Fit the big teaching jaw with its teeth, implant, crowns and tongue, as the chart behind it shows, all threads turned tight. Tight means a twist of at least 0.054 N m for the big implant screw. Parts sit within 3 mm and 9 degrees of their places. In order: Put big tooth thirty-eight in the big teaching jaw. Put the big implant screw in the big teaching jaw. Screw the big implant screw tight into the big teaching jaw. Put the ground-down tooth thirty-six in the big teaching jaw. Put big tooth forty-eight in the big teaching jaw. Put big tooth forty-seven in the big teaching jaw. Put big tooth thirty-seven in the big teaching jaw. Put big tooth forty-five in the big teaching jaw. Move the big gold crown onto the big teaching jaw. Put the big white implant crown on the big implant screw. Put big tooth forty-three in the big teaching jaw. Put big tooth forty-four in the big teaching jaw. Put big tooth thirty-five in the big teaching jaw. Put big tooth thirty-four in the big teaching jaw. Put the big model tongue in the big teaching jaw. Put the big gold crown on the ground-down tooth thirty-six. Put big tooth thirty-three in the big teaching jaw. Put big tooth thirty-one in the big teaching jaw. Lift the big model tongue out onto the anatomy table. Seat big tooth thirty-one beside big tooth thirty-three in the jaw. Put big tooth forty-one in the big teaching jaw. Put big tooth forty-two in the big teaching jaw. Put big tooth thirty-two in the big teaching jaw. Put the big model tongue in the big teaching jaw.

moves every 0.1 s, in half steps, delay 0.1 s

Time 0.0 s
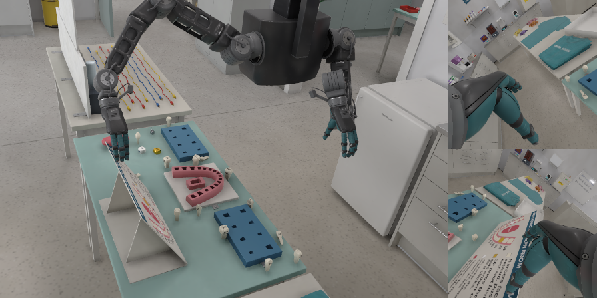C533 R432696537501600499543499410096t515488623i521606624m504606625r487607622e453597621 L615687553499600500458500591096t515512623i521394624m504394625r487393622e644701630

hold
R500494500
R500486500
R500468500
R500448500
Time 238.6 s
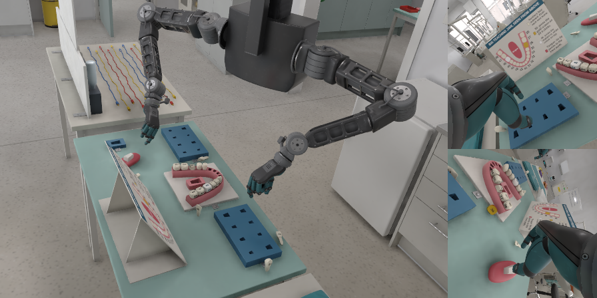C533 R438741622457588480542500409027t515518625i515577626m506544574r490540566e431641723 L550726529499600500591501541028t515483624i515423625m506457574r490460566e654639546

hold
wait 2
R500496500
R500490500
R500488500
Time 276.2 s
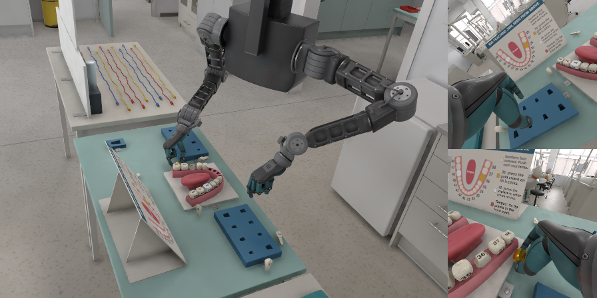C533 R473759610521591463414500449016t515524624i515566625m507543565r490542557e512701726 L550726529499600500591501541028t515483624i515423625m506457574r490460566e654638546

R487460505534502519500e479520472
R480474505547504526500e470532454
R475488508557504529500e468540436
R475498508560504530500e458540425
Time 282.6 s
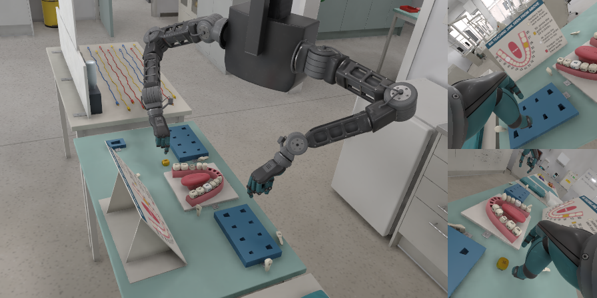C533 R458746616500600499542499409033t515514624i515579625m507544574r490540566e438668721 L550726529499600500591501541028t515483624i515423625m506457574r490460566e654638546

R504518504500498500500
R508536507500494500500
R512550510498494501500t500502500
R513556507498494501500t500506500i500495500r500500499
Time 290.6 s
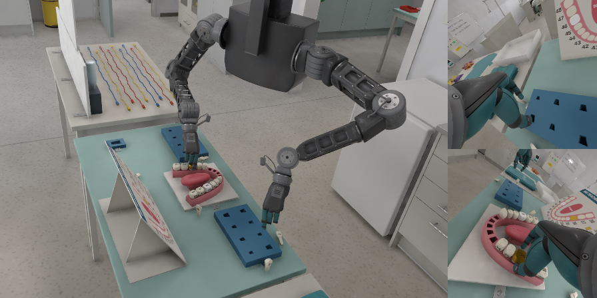C533 R491752600500600499515499401024t515520624i515574625m506544570r490540563e462700712 L557738500498600501520500598027t515482624i515424625m506457575r490460566e640645537

R456428511500494500500m500500502r500500502 L518532419499422498500
R432424516500490500500m500500501 L514526435499434498500
R410430521500488500500 L511520454499454498500
R398438525500486500500m500500501 L509512469499470498500
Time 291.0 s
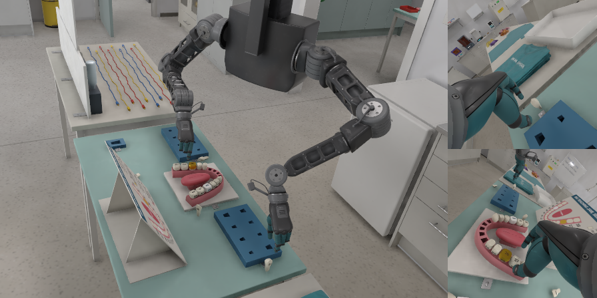C533 R482739602500600499519499402028t515517624i515577625m506544573r490540565e453692714 L560744486498600501472499596027t515482624i515424625m506457575r490460566e630649533

R387440528500484500500 L505506484500484500500
R380438529502484499500e437380530
R378436530502484499500e450378525
R383438530500484500500e463384516
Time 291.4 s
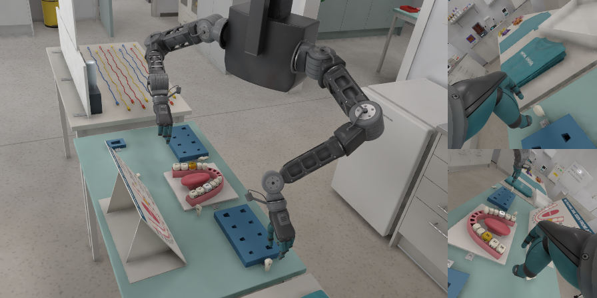C533 R456723608500600499531499405028t515517624i515577625m506544574r490540565e435663721 L561746482498600501458498591027t515482624i515424625m506457575r490460566e626650532

R395444526500486500500
R414454521501488497500
R440468515501490497500
R461480511500494500500
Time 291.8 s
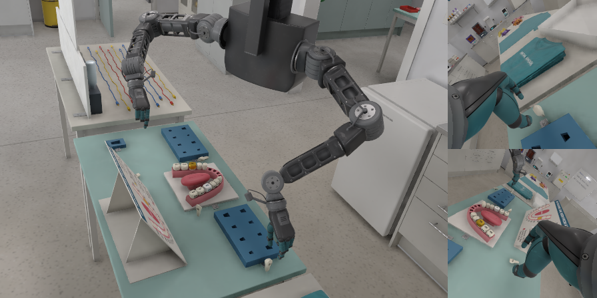C533 R436713613500600499539499408028t515517624i515577625m506544574r490540565e432648722 L561746482498600501459499591027t515482624i515424625m506457575r490460566e626650532

R480490505
hold
hold
hold
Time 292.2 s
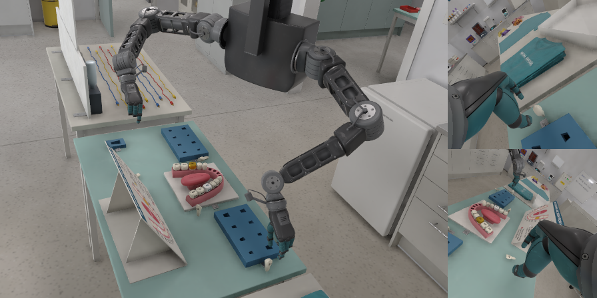C533 R431710614500600499542499409028t515517624i515577625m506544574r490540565e431645722 L561746482498600501459499591027t515482624i515424625m506457575r490460566e626650532

L495508498500502500500
L488518495t500496500i500504500
L483532493499504498500t500495500m500500499r500500499
L483542493t500497500
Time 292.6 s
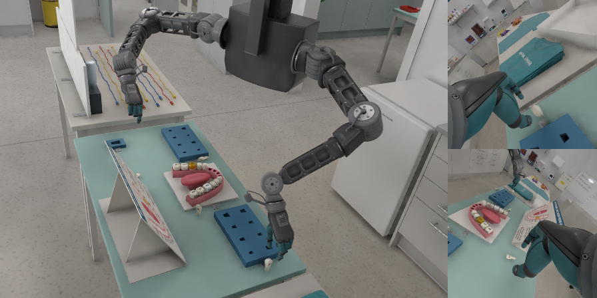C533 R431710614500600499542499409028t515517624i515577625m506544574r490540565e431645722 L560747481498600501459499591026t515481624i515425625m506457575r490460566e624651531

L489544496500502500500t500497500i500503500
L495538498t500501500i499500500m500499500
L500528500t500501500r500500501
L500520500t500501500
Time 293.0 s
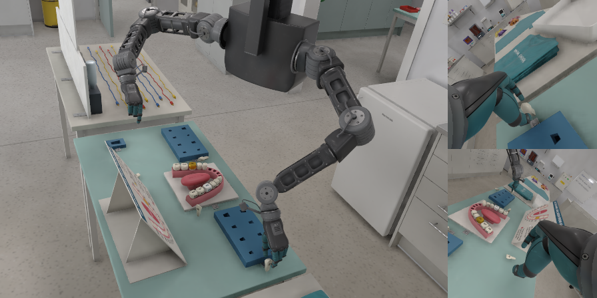C533 R431710614500600499542499409028t515517624i515577625m506544574r490540565e431645722 L558757480499600501461499592021t515478624i515428625m506457574r490460566e618656531

hold
L500504500
hold
Lt500495500i500505500
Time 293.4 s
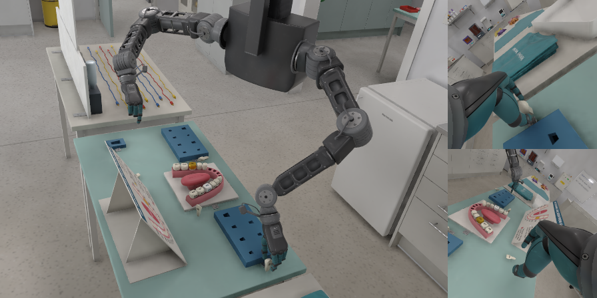C533 R431710614500600499542499409028t515517624i515577625m506544574r490540565e431645722 L558759480499600501461499592022t515479624i515428625m506456574r490460566e618657531

hold
Lt500495500i500505500
Lt500496500i500505500
Lt500496500i500505500
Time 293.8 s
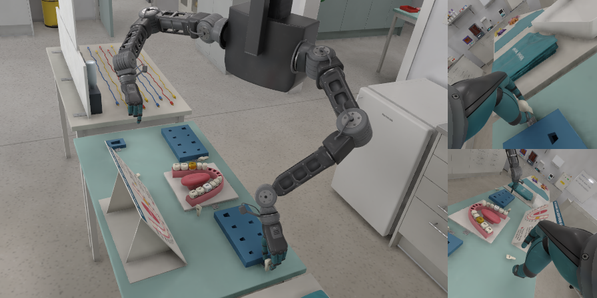C533 R431710614500600499542499409028t515517624i515577625m506544574r490540565e431645722 L558759480498600501461499592014t515473624i515432625m506456574r490460566e618657531

Lt500496500i501505500
Lt500496500i501505500
Lt500499499i500503499
Lt500495498i500506498m500500499r500500498
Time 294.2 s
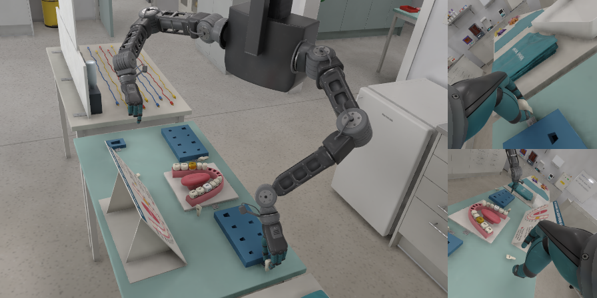C533 R431710614500600499542499409028t515517624i515577625m506544574r490540565e431645722 L558759480498600501461499592010t515471625i515437626m506456574r490460566e618657531

Lt501490497i501510497m500500497r500500497
Lt501488497i502510497
Lm500500497r500500497
Li502510497m500500497r500500497
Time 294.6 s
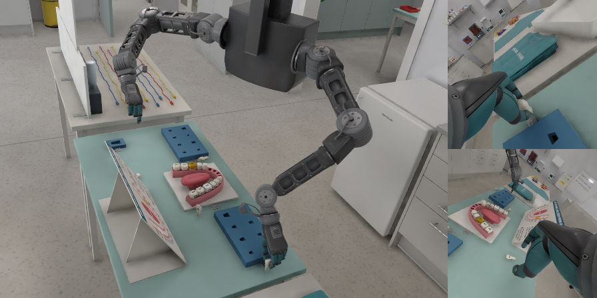C533 R431710614500600499542499409028t515517624i515577625m506544574r490540565e431645722 L558759480498600501461499592008t515470624i516438625m506456571r490460563e618657531

Li501510497m500500497
Lm500500497r500500497
L500494500
L500484500m500500497r500499497
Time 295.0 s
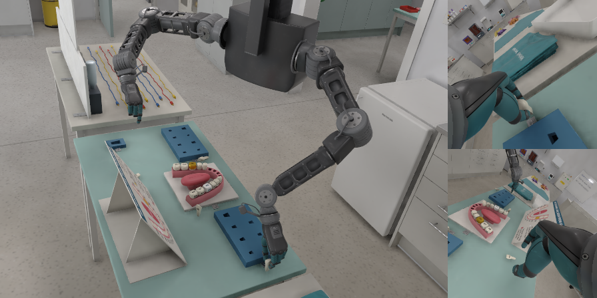C533 R431710614500600499542499409028t515517624i515577625m506544574r490540565e431645722 L558758480498600501461499592009t515470624i515438625m507456567r490459559e618657531

L500464500
L502440499
L498426505500496500500t501489497m500500497r500499498
L493424517500490500500
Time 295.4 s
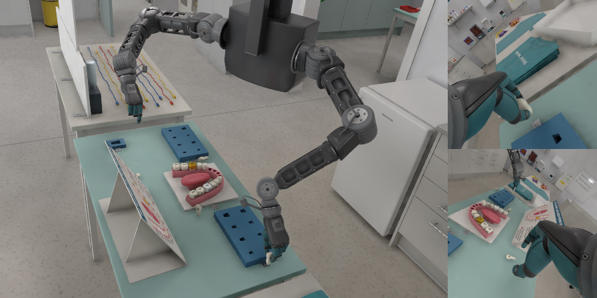C533 R431710614500600499542499409028t515517624i515577625m506544574r490540565e431645722 L558749480498600500461499592008t515469624i515438625m507456565r490459558e621654531

L480436541500478500500
L470454569500460500500e473490491
L460472594502446499500
L452488609502436499500
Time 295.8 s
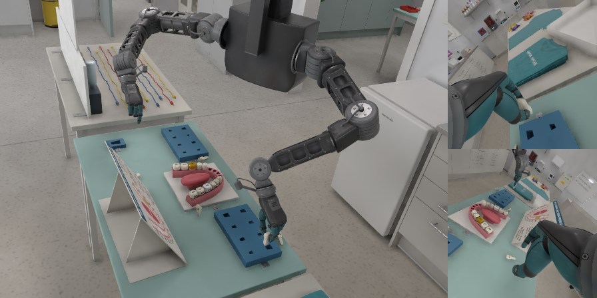C533 R431710614500600499542499409028t515517624i515577625m506544574r490540565e431645722 L553737491498600500442499581008t515469624i515438625m507456563r490458556e622649530

L449498620502430499500
L446502628502426499500
L446502628502426499500e415520500
L449502625502428499500e411492498
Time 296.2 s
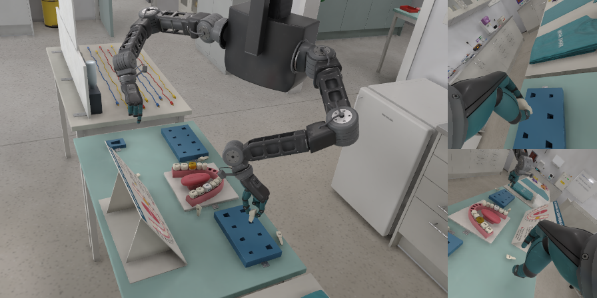C533 R431710614500600499542499409028t515517624i515577625m506544574r490540565e431645722 L542736520498600501407498537008t515469624i515438625m507456563r490458556e603656529

L449500622500428500500e410474499
R500500500 L447502625502426499500e417476504
L446502628503424501500e429498511
L449502625503426501500e454522514
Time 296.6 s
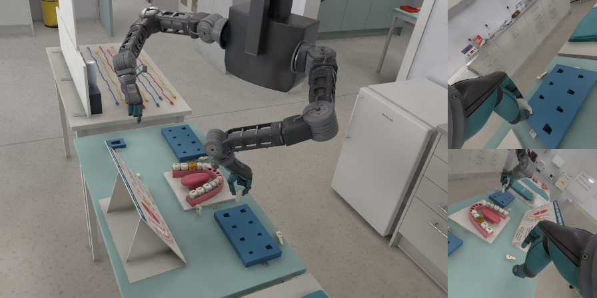C533 R431710614500600499542499409028t515517624i515577625m506544574r490540565e431645722 L531736546498600500401498485008t515469624i515438625m507456563r490458556e586652529

L451502625502428499500e466534517
L449502629503426501500e469538518
L447502630503424501500
L449504625503426501500
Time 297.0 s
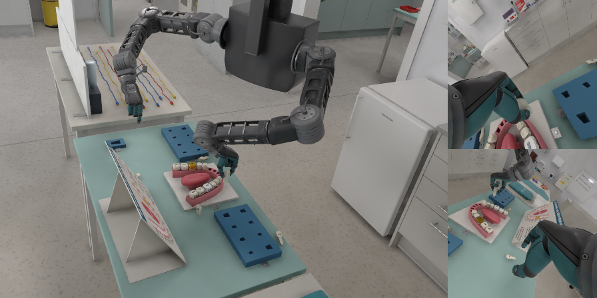C533 R431710614500600499542499409028t515517624i515577625m506544574r490540565e431645722 L520736572498600500423498437008t515469624i515438625m507456563r490458556e579660533

L450504619501430502500
L452508618501432502500
L457514602503440501500
L469524576503456501500
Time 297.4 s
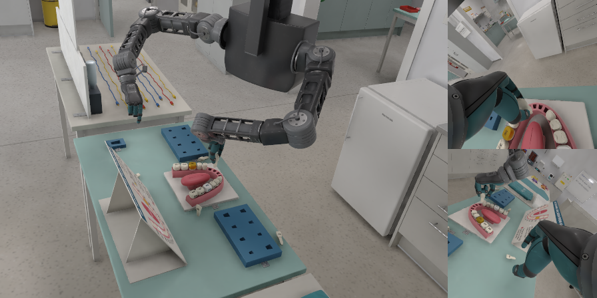C533 R431710614500600499542499409028t515517624i515577625m506544574r490540565e431645722 L512736593498600499456499410008t515469624i515438625m507456563r490458556e576665536

L480534546501472502500
L491540522501486502500
L497536508
L501526502
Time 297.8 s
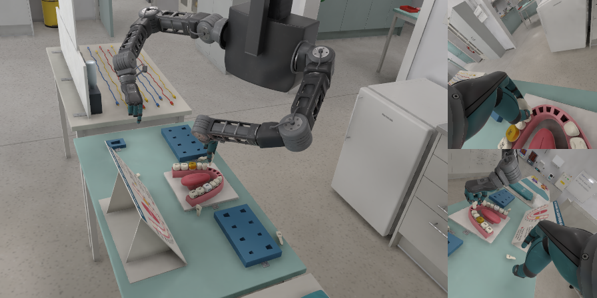C533 R431710614500600499542499409028t515517624i515577625m506544574r490540565e431645722 L508744602498600500472499404008t515469624i515438625m507456563r490458556e574671540

L500514500
hold
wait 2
L501502502
L502504504502498499500
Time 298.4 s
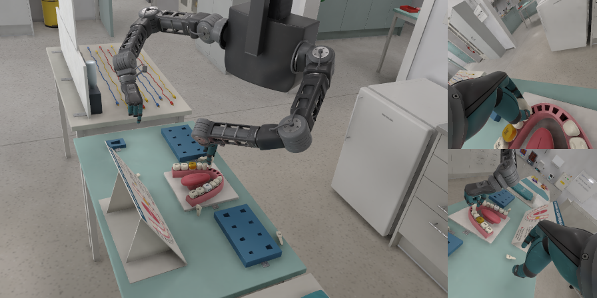C533 R431710614500600499542499409028t515517624i515577625m506544574r490540565e431645722 L508746602498600500472499404008t515469624i515438625m507456563r490458556e574672540

L502508504
L501510502
L500510500
L500510500
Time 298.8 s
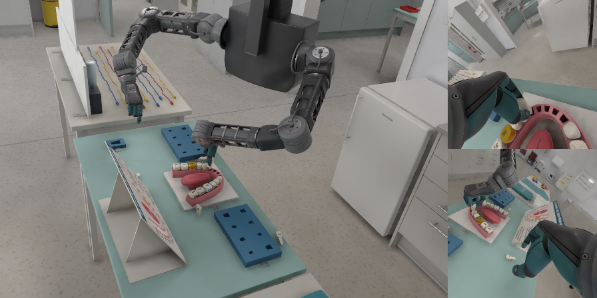C533 R431710614500600499542499409028t515517624i515577625m506544574r490540565e431645722 L508748602498600501473500404008t515469624i515438625m507456563r490458556e574673541

L500510500
L500510500
L500510500
L500512500
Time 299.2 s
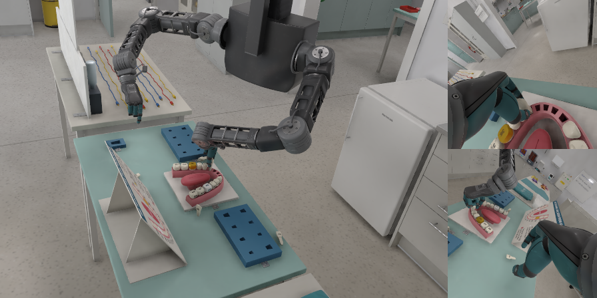C533 R431710614500600499542499409028t515517624i515577625m506544574r490540565e431645722 L508750602498600501473500404008t515469624i515438625m507456563r490458556e574674541

L500512500
L500510500
L500510500
L500510500
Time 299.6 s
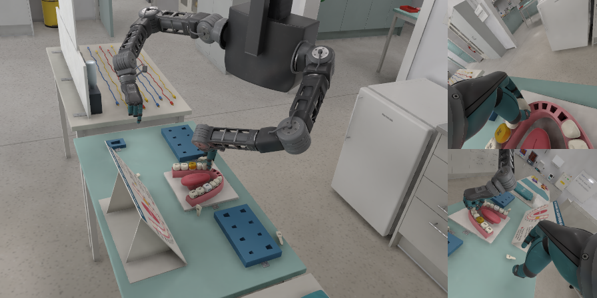C533 R431710614500600499542499409028t515517624i515577625m506544574r490540565e431645722 L508752602498600501473500404008t515469624i515438625m507456563r490458556e574675542

L500510500
L500510500
L500512500
L500512500
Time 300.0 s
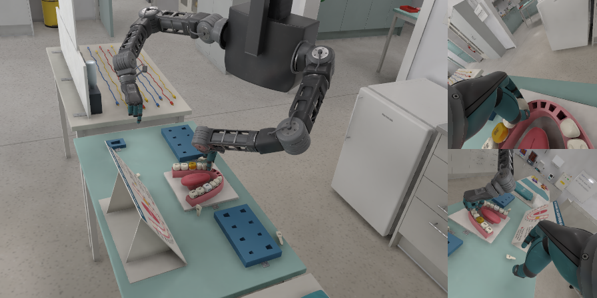C533 R431710614500600499542499409028t515517624i515577625m506544574r490540565e431645722 L508754602498600501473500404008t515469624i515438625m507456563r490458556e574676543

L500508500
L500500500
hold
hold
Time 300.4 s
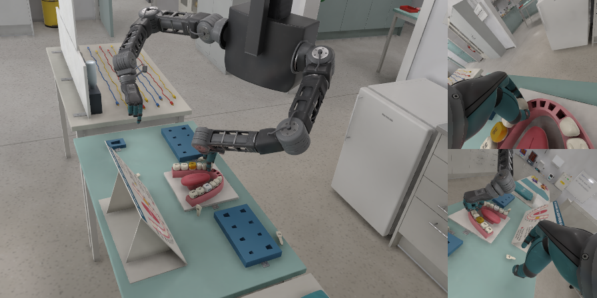C533 R431710614500600499542499409028t515517624i515577625m506544574r490540565e431645722 L508755602498600501473500404007t516469624i515438625m507456563r490458556e574676543

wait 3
Lt501494499i501506499
Lt500499500i500501500
Lt500502500i500498500
L503500501t500504500i500496500
Lt500506500i500494500m500500502r500501502
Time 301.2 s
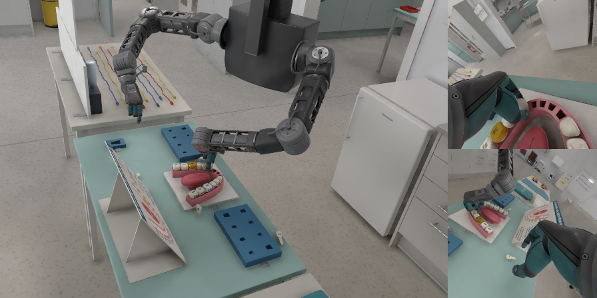C533 R431710614500600499542499409028t515517624i515577625m506544574r490540565e431645722 L508755602498600501473500404010t516471624i515436625m507456563r490458556e574676543

L500500500m500500504r500501505
Lm500500507r500502506
Lm500500506r500501506
L500494500i500499500r500501505
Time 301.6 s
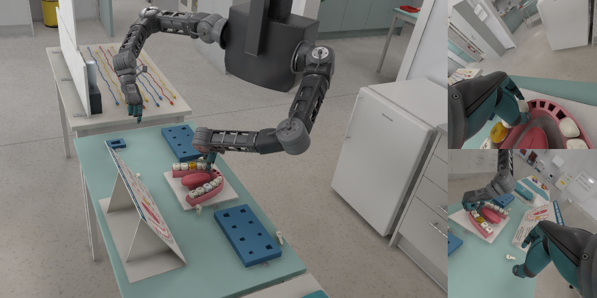C533 R431710614500600499542499409028t515517624i515577625m506544574r490540565e431645722 L508755602498600501473500404018t515476624i515431626m507456568r490460561e574676543

L500484500m500500502
L503466496500502500500m500500502r500500502
L506448490500504500500
L517442476499510498500t500504500i500497500m499500502
